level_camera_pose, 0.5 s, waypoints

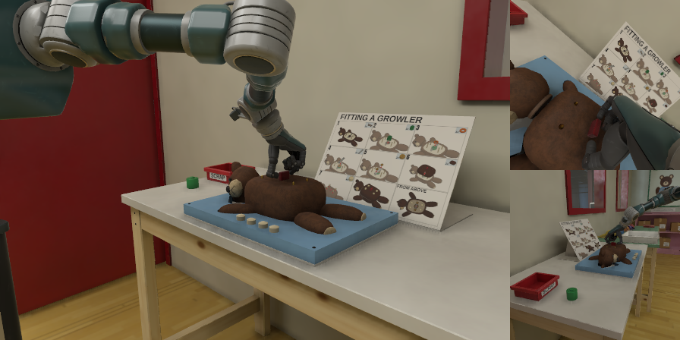R 71 225 986, 0 100 -1, 74 1 67, 27, tips 16 17 107, 16 76 107, 7 43 74, -10 40 66, -21 39 59. Base. Camera 308, 0 20 98, 100 2 0
R518556496500600499574501567027t500500500i500500500m500500500r500500500l500500500 B500500500

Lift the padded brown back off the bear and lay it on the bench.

R518557496500600499574501567021t500505500i500495501l500501499
